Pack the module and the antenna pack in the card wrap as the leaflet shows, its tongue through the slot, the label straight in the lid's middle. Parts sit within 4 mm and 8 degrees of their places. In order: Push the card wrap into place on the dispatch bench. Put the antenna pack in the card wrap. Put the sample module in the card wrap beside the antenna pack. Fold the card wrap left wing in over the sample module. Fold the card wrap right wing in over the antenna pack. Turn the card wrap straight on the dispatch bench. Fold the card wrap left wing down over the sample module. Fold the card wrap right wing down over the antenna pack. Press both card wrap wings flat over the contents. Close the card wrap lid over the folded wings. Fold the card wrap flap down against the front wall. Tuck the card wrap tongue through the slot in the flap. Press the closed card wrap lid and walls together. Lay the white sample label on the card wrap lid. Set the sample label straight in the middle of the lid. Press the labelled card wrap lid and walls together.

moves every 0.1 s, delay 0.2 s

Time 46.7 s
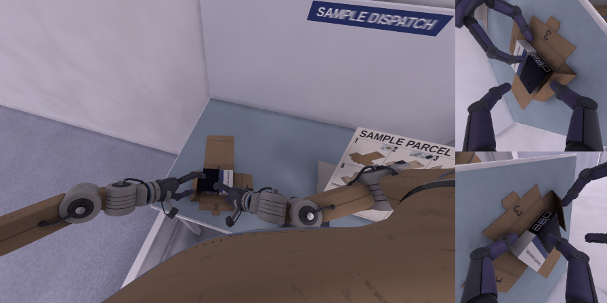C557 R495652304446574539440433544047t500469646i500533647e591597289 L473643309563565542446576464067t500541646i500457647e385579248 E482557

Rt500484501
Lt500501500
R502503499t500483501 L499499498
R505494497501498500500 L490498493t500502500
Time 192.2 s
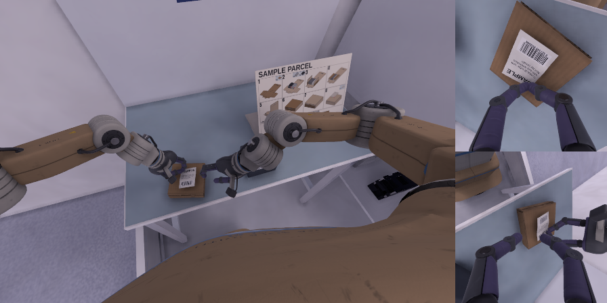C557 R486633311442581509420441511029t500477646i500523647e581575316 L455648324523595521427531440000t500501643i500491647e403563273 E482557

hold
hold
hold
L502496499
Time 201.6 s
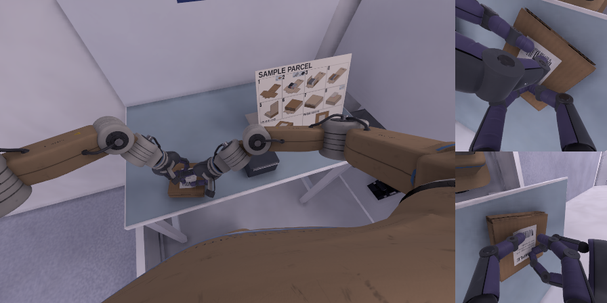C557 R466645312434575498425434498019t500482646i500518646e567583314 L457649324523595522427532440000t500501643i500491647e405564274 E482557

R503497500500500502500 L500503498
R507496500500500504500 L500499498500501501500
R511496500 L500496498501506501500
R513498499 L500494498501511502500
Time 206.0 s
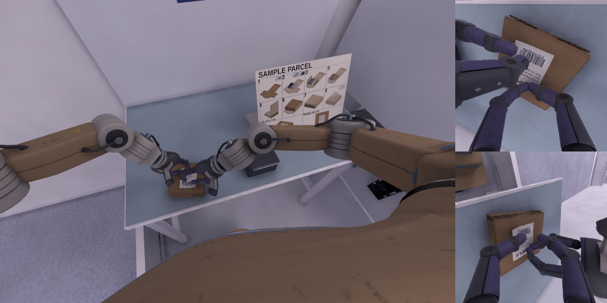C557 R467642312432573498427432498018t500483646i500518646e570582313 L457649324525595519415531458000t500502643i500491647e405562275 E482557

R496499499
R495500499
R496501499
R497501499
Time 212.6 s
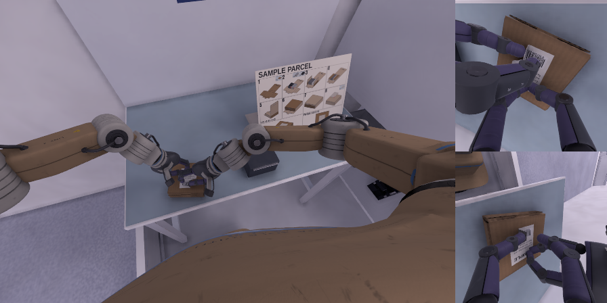C557 R465644312434575498425434498019t500482646i500518646e566582314 L458649324525595519415531458000t500502643i500491647e405562275 E482557

R502501499501500493500
R503501500501500495500t500505500i500495500
R503501499500500497500t500505500i500495500
R503501499t500505500i500495500
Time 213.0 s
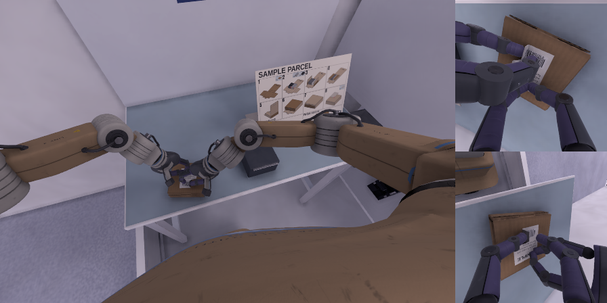C557 R466646312442581498419442497013t500485646i500515646e561580315 L458649324526595519415531458000t500502643i500491647e405562275 E482557

R503501499t500505500i500495500
R503501500t500505500i500495500
R503500500t500501500i500499500
R502500500t500507496i500487494
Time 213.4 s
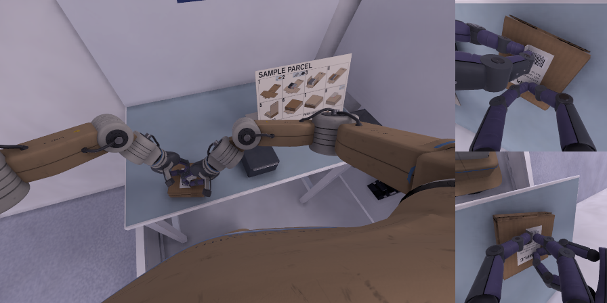C557 R467647312444583498417444498002t500491646i500510647e561580315 L458649324526595519415531458000t500502643i500491647e405562275 E482557

Rt500514492i500476487
Rt500519488i500471482
R499499499t500519489i500474484
Rt500519489i500474484
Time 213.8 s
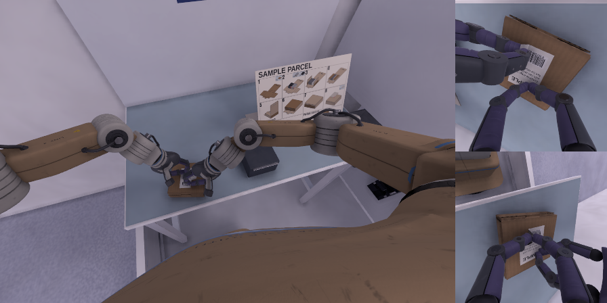C557 R468647312444583498417444497000t500493645i500507646e561580315 L458649324526595519415531458000t500502643i500491647e405562275 E482557

hold
hold
R500497499i500475485
R500495499
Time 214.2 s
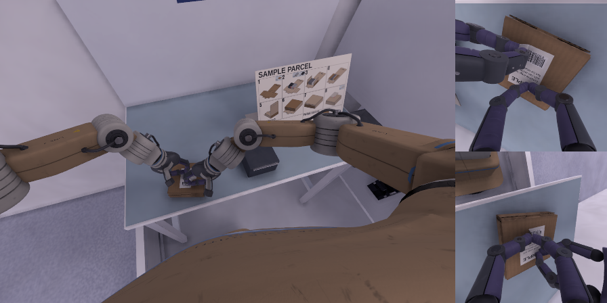C557 R468647312444583498417444498000t500495644i500506645e561580315 L457649324525595519415531458000t500502643i500491647e405562275 E482557

R500494499
R500493499
R500493498
R500493498
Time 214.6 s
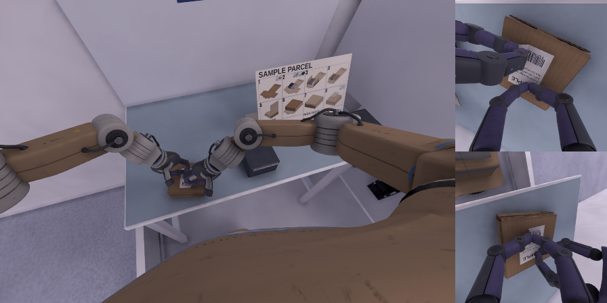C557 R468647312444583498417444498000t500494645i500505645e562580315 L458649324526595519415531458000t500502643i500491647e405562274 E482557

R500493498
hold
hold
R501498498 L500505497
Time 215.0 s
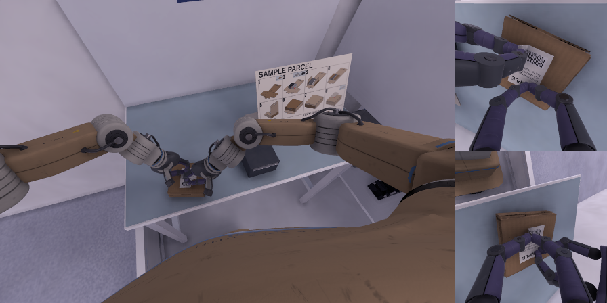C557 R468646312445583499417445498000t500494645i500505645e562580315 L458649324526595519415531458000t500502643i500491647e405562274 E482557

R502501498 L500501497
R502501498500500502500 L499496496
R502500498500500504500 L496492495
R502500499500500505500 L491491491
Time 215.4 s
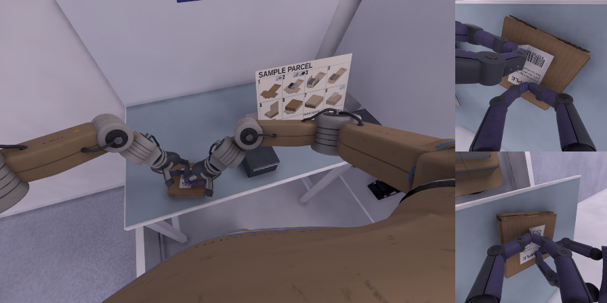C557 R468647312444583498417444498000t500495644i500506645e562580315 L458648323525595519415531458000t500502643i500492647e405562274 E482557

R502500499500500505500 L487494487e484495494
R502500499500500505500 L487499486
R502500499500500505500 L490503489
L495506493
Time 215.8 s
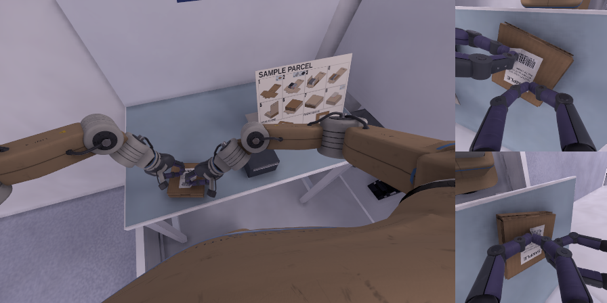C557 R469647312439579498421439498000t500495644i500505645e566582313 L454646319524595519415530458000t500503644i500492647e400560272 E482557

L498508496
L500508498t500498500i500510496
L500508499t500501500i500506497
R500498499 L500508499t500498499i500512494
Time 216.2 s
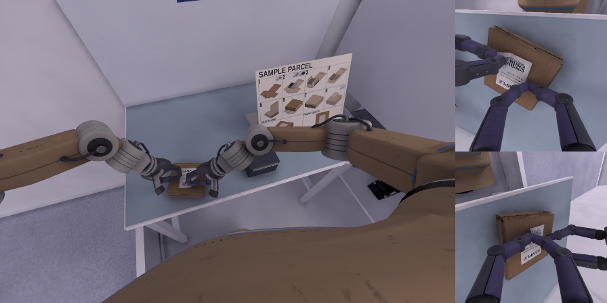C557 R469647312436577498423436498000t500495644i500505645e569583313 L451648317525595519415530458000t500502644i500492647e397561270 E482557

R501496499 L500508499t500494497i500518491
R502494500 L500508499t500494498i500520491
R502494500 Li500520492
R502494500
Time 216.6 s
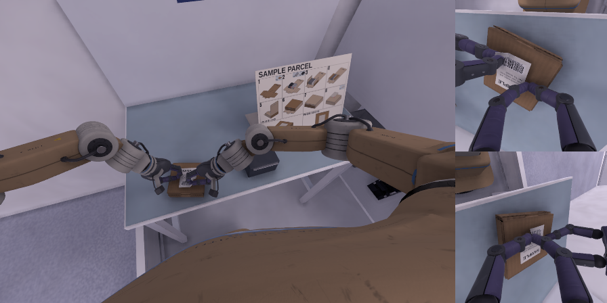C557 R469646312436577498423436498000t500495644i500505645e569583313 L451649318525595519415531458000t500502642i500491646e397562271 E482557

R502493500
R502493501
R501494501
hold
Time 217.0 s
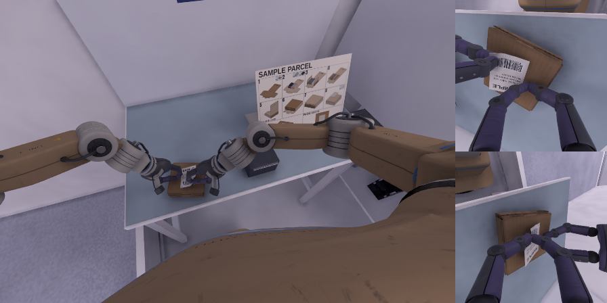C557 R469644313436577498423436498000t500495644i500505645e569582314 L451649318526595519415531458000t500501643i500491647e397562271 E482557

hold
hold
L500503499
L500499499
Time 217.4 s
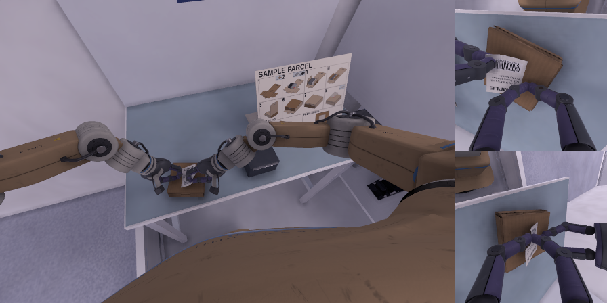C557 R470643313436577498423436498000t500495644i500505645e569581315 L451649318526595519415531458000t500501643i500491647e397562271 E482557

R499497499500501502500 L500493500t500494498
R498495499500502504500 L500488502
R496494498501503504500 L502484507
R493495498501503503500 L504485511
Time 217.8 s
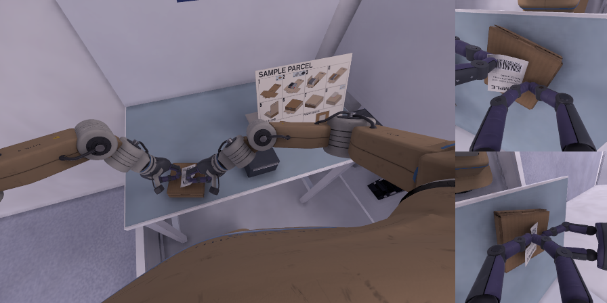C557 R469642312434576498424434499000t500495644i500505645e570581314 L451647318525595518415530458000t500503644i500492647e397561270 E482557

R492497498500503502500 L505488514
R492500499 L506492513
R496503499500502498500 L507497510
R499504499500501496500 L506500507
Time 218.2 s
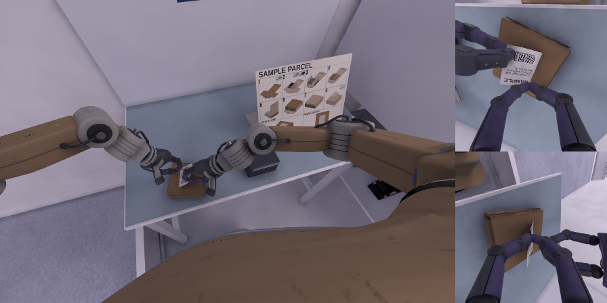C557 R466641312432573501427432502000t500495644i500505645e570583312 L453642323525595518415530458000t500503644i500492647e399558273 E482557

R501504499500500495500 L505502503t500498500i500510496
R501504499500500495500 L504502500t500501500i500506497
R501503498500500496500 L503501498i500506497
R502502499500500497500
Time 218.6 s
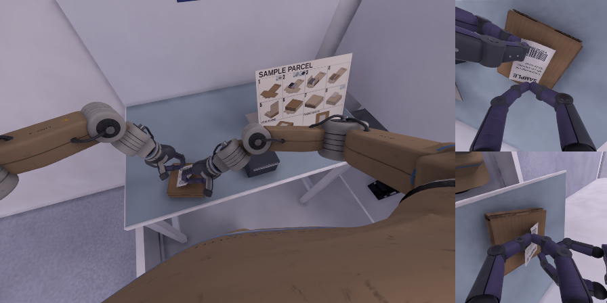C557 R466644312436577502423436502000t500495644i500505645e567583312 L455643326525595518415530458000t500504645i500492648e403558275 E482557

L501500498
hold
Li500505497
hold
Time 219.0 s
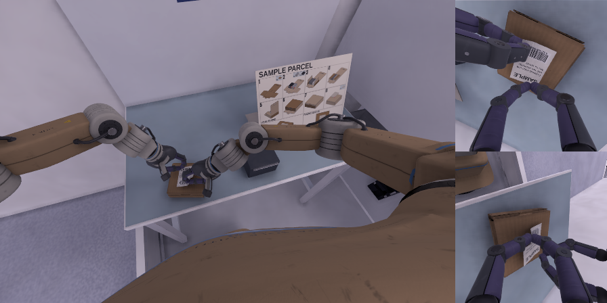C557 R466645312438579502421438503000t500495644i500505645e565582313 L456643326525595518415530458000t500505645i500493647e404558275 E482557

hold
R501500498 L503499499
R502500498 L506500499i500505498
R502501498 L508501499
R502502499 L508502498
R502502499 L506501497
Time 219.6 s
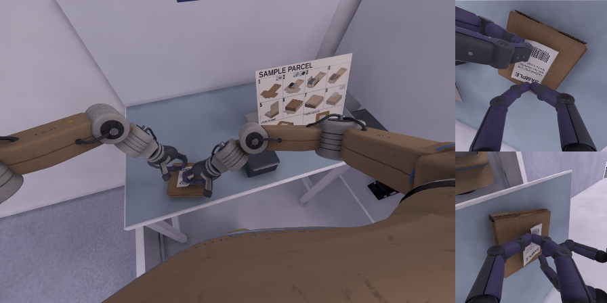C557 R467645312438579502421438502000t500495644i500505645e565583313 L457644326525595518415530458000t500505645i500492647e405559275 E482557

R501501499e499497502 L504500497
hold
hold
L500499498
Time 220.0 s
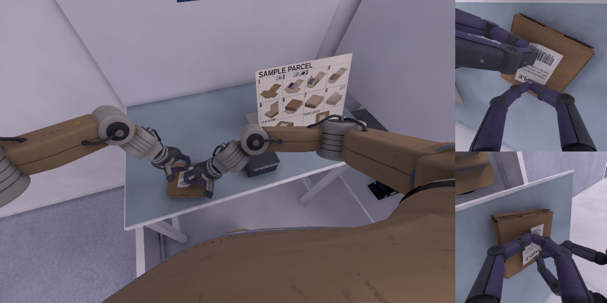C557 R467646312438579502421438502000t500495644i500505645e566583313 L459645325525595518415530458000t500505645i500492647e407559276 E482557

Lt500500499
hold
R501500499t500519489i500476486 L503501498
R500501499 L505504497t500499500
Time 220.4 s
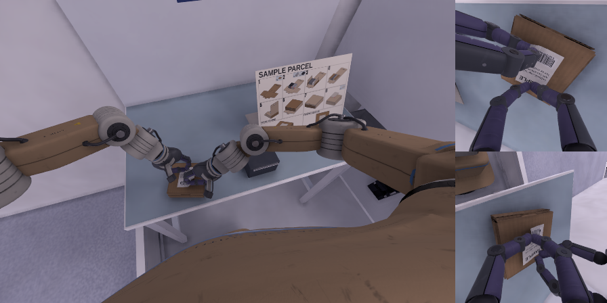C557 R467646312438579502421438502000t500495644i500505645e566582313 L459645325525595518415530458000t500506644i500492647e407560276 E482557

L506506497i500504498
R500499499 L504506497
L501506498
L500504499
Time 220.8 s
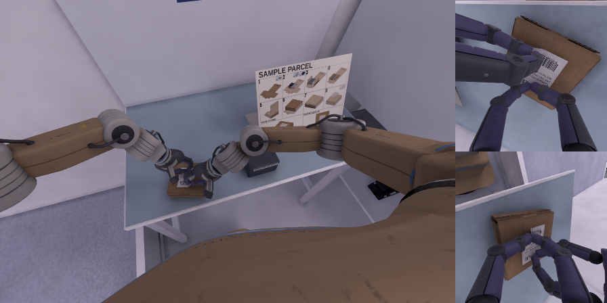C557 R467647312438579502421438502000t500495644i500506645e565583313 L461647325525595518414530458000t500506644i500493647e408561276 E482557

L501499499t500497499i500510495
L504494499t500493498i500517492
L508493499t500492497i500517492
L511494499
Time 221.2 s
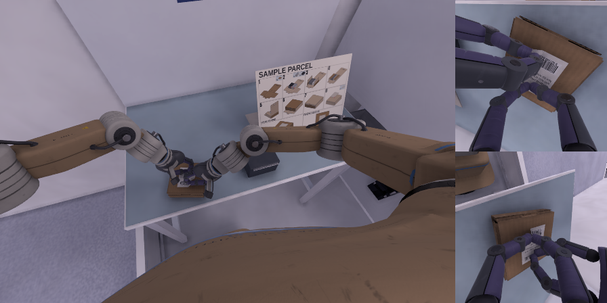C557 R467647312439579502421438502000t500495644i500505645e566583313 L461648325525595518415530458000t500505644i500493647e409562276 E482557

L509499499
L506504499t500492497i500517492
L502506499
L499504499
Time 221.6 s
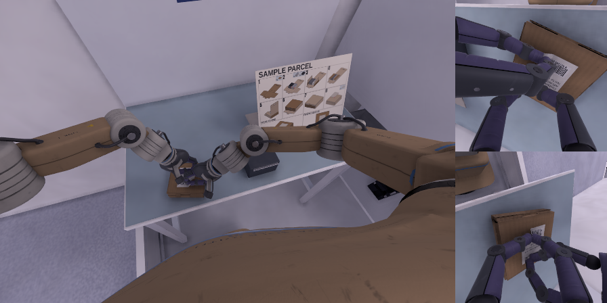C557 R467647312438579502421438502000t500495644i500506645e565583313 L465647325525595518415530458000t500504644i500493647e411561277 E482557

L497498499t500498499i500509496
L496494499t500501501i500506498
Lt500501500i500506497
L499496499i500505497
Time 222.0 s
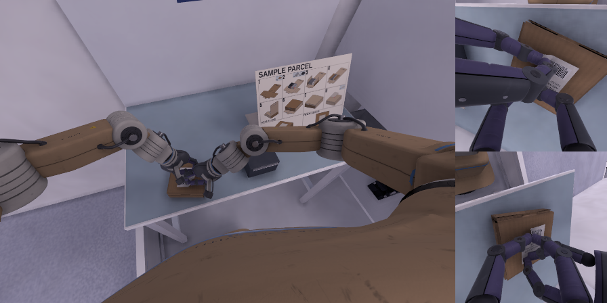C557 R467647312438579502421438502000t500495644i500506645e565583313 L465648325525595518414530458000t500504644i500492647e411562277 E482557

hold
Li500505498
L494498499t500499500
L484497499i500505498
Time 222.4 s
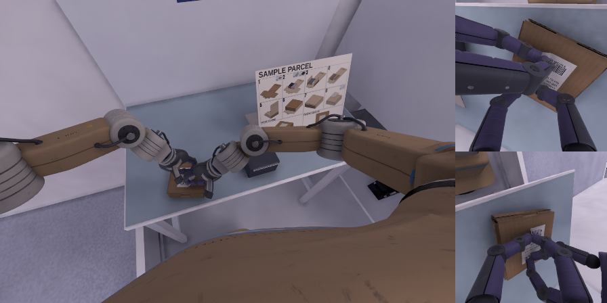C557 R467647312438579502421438502000t500495644i500506645e566583313 L464647325525595518415530458000t500505645i500492647e410561277 E482557

L480499499
L483503498
L490506497t500499499
L496506498
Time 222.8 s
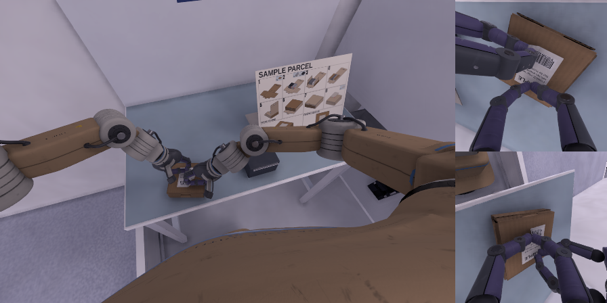C557 R467647312438579502421438502000t500495644i500506645e566583313 L458647325525595519415530458000t500506645i500492647e407561275 E482557

L499502498t500499499i500508496
L500495496t500496498i500514493
L500493491t500494498i500517492
L501494486t500492497
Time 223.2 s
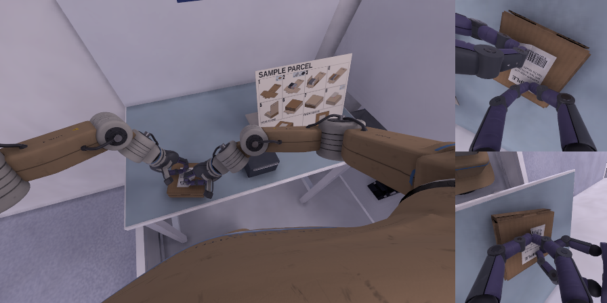C557 R467647312438579502421438502000t500495644i500506645e565583313 L456648324525595518415530458000t500504643i500492647e405562274 E482557

L501499486
L501503490i500516492
L500505494t500492497
L500506497i500517492
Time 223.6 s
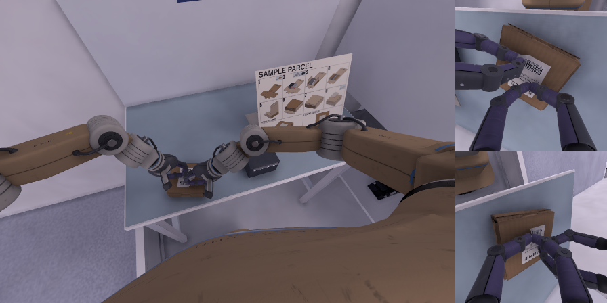C557 R467647312438579502421438502000t500495644i500506645e566583313 L457647320525595519415530458000t500504644i500493646e402562273 E482557

L500507498t500496499i500512495
L500508498t500502501i500505498
L501509498t500498500i500512495
L501509498t500494498i500518492
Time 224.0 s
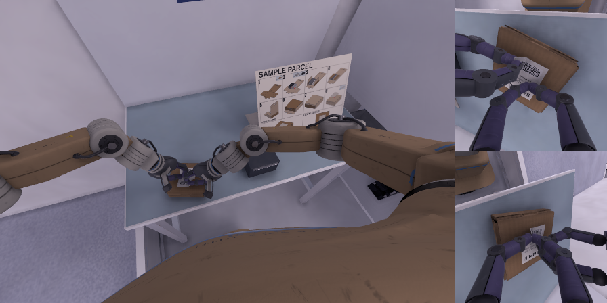C557 R467647312439579502421439502000t500495644i500505645e566583313 L456649320525595519415531458000t500502643i500492647e402563272 E482557

hold
Li500519492
Ri500477487 Lt500494498
Rt500509496i500489495
R499497499t500499500i500500501
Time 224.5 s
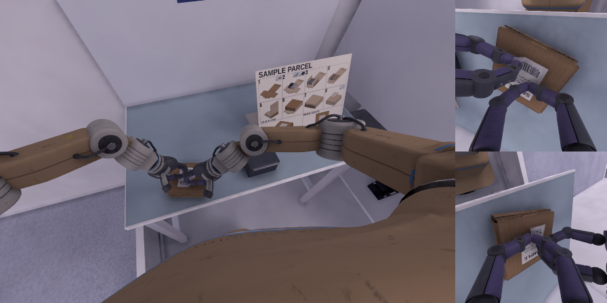C557 R467647313439579502421439502000t500495644i500505645e565583313 L456649320525595519415531458000t500502643i500491646e401563272 E482557

Rt500498500i500502500
R499497499t500496500i500504500
R499497500t500494500i500507500
R498496500t500493500i500507500
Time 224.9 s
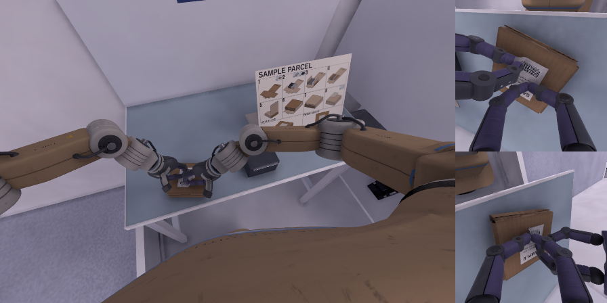C557 R466647313438579502421438502000t500492645i500507646e565583313 L456649320525595519415531458000t500502643i500491646e401563272 E482557

R499497499500500499500t500493501i500505501
R501498498500500497500t500495501
R502499498500500495500t500496501
R502499497500500493500
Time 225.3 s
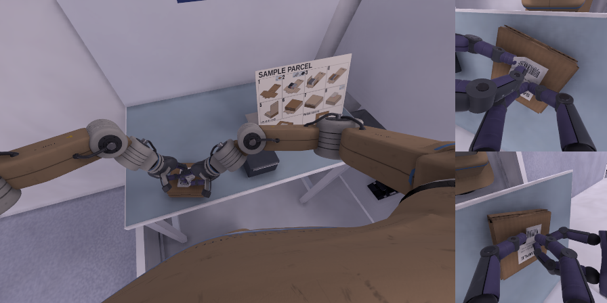C557 R466646312439579502421439502014t500483646i500514646e564582314 L456649320525595519415531458000t500502643i500491646e401563272 E482557

R502498496500500493500t500499500
R504498495500500492500t500501500
R506499494500500493500
R507498493499500494500
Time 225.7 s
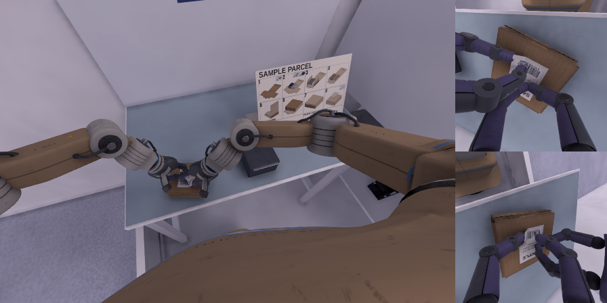C557 R466646312447584502416446503017t500481647i500514647e560580315 L456649320526595519415531458000t500502643i500491646e402563272 E482557

R508498492499499495500t500501499
R507497494500500497500t500501500
R505499497500500498500
Rt500501500
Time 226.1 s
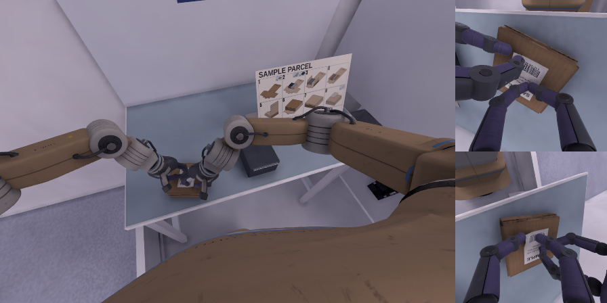C557 R469646310453588502412453502015t500483646i500514647e556579315 L456649320525595519415531458000t500502643i500491647e401563272 E482557

R501499499
R501499499
hold
hold
hold
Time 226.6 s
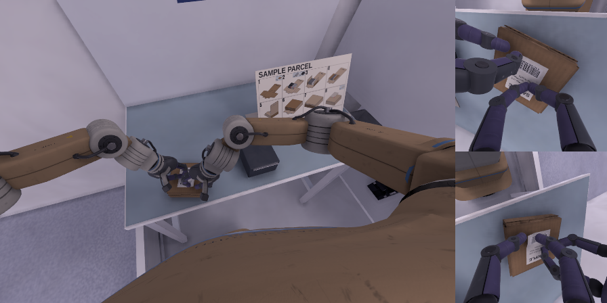C557 R470646309454589502411454502014t500484646i500514647e556579316 L456649320526595519415531458000t500502643i500491647e401563272 E482557

hold
R501499500
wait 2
R501498500i500501500 L501508498
R505493499t500492500i500508500 L501505498
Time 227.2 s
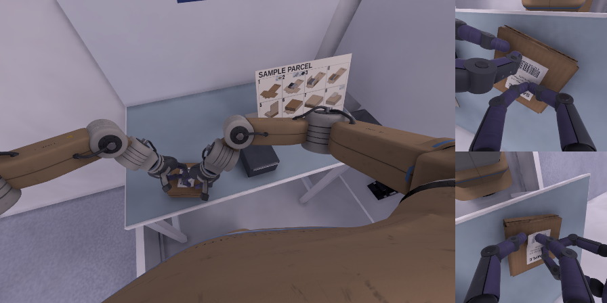C557 R470646309454589502411454502014t500484646i500514647e556579316 L456649320526595519415531458000t500502643i500491647e401563272 E482557

R510488499 L501502497500501502500
R518482501500499505500 L501501492504504506500t500494498
R525480504500498510500i500503500 L502500486507507510500
R533481508500497513500 L502501480509509512500i500520491
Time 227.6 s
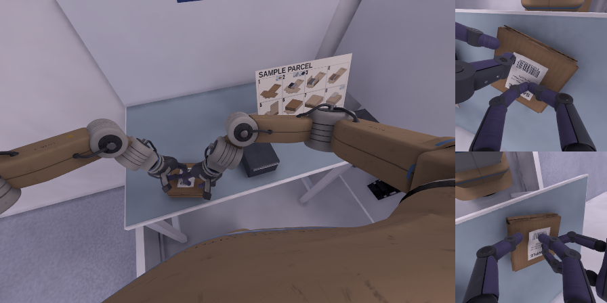C557 R472643309454589502411454502027t500477646i500521647e558578316 L456648319524595519414530459000t500502643i500491647e401563272 E482557

R536486510500497513500 L504502478509509512500t500493497
R533491510500498508500 L510502483507507510500
R526496507 L517503490505506508500e522501510
R514499504500499501500 L522503496
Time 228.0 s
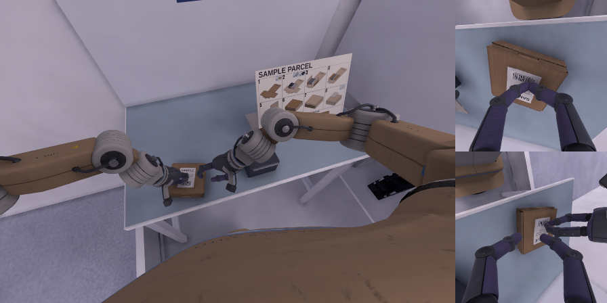C557 R485636313440580500420440500030t500476646i500523647e579578315 L457648313512595529406520473000t500502644i500492647e401563272 E482557

L523503500
R501500500 L516503508
L508503517
L503503524
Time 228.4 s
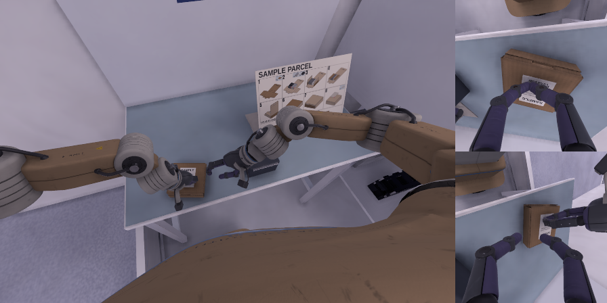C557 R490636315438579499421438499030t500476646i500523647e588576314 L465648313508594532404516477000t500503644i500493647e409564276 E482557

L500503526
L498503525
L496503522
L489503514
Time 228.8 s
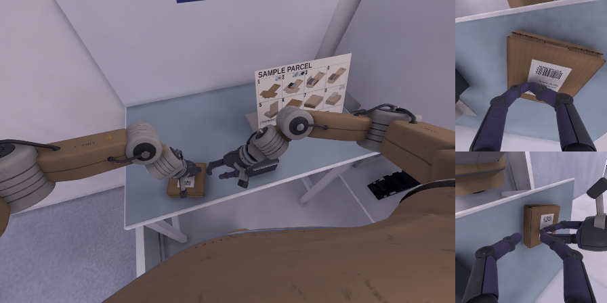C557 R490636315438579499421438499030t500476646i500523647e588576314 L466648322508595531404516477000t500503644i500493647e414563278 E482557

L481503505
L475503500
L475503495
L483503488
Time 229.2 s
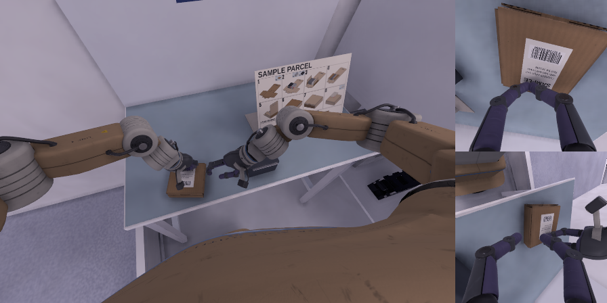C557 R490636315438579499421438499030t500476646i500523647e588576314 L461648327509594532404517477000t500503644i500492647e413561278 E482557

L494503482
L507503483
L516503487e513502504
L514503484
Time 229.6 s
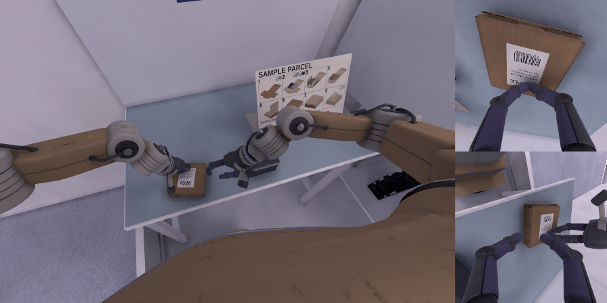C557 R490636315438579499421438499030t500476646i500523647e588576313 L457648323509594533404517477000t500503644i500492647e407562275 E482557

L506502479
L499498481
L494492488499501499500i500518491
L488483499496504494500t500499498i500511494
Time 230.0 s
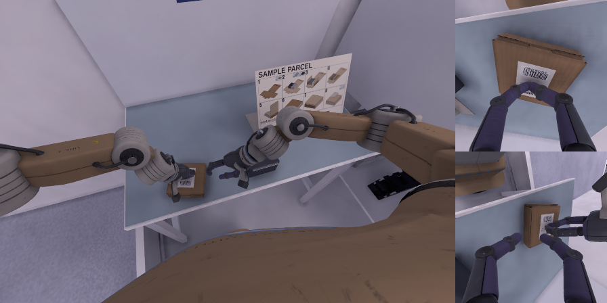C557 R490636315438579499421438499030t500476646i500523647e588576313 L461648317508594532404516477000t500503644i500492647e408562276 E482557

L483477506492507488500t500511501i500496498
L475476512491509484500t500516501i500486499
L470480514491510483500t500517502i500484501
L469485513491510483500
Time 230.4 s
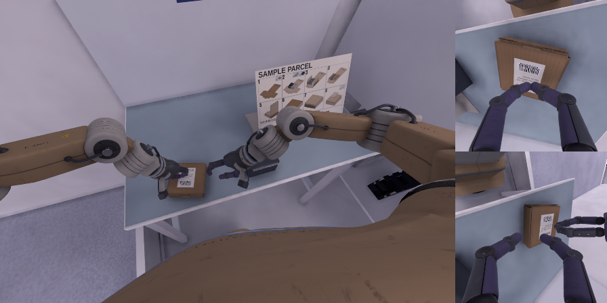C557 R490636315438579499421438499030t500476646i500523647e588576313 L456641317520595525405525482001t500510645i500492645e400559273 E482557

L474491510492508485500
L482495507494506488500i500498500
L488497504496505491500
L495498501498503495500
